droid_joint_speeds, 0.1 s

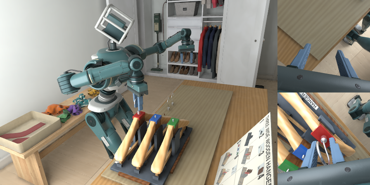R joints 132 73 -114 110 -73 102 159, 384 -362 219, 0 0 -100, -84 54 0, 26. L joints 81 78 -53 103 104 -106 149, 402 386 233, 13 -22 -97, -87 -50 0, 58. Torso joints 346. Base. Camera 820 -1149 678, -44 81 -40, 89 46 -6

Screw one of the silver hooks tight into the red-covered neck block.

[-0.07, -0.03, 0.07, -0.01, 0.00, 0.00, -0.66, 0.48, 0.00, 0.00, 0.00, 0.00, 0.00, 0.00, 0.00, 0.47, 0.000, 0.000, 0.000, 0.00]
